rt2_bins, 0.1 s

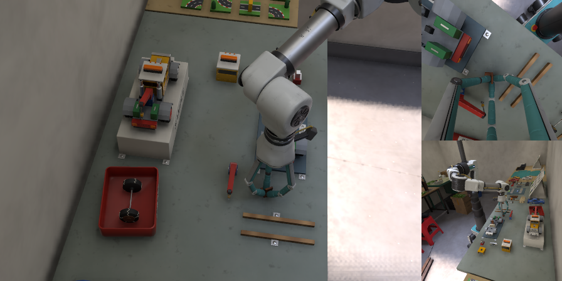R 472 -91 24, 0 0 -100, -32 95 0, 4, tips 0 -8 199, 7 5 199, -7 4 199. Camera 372 553 1016, 22 -58 -79, -92 -39 3

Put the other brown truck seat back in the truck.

0 128 128 131 128 128 128 255 128 128 128 128 128 128 128 128 128
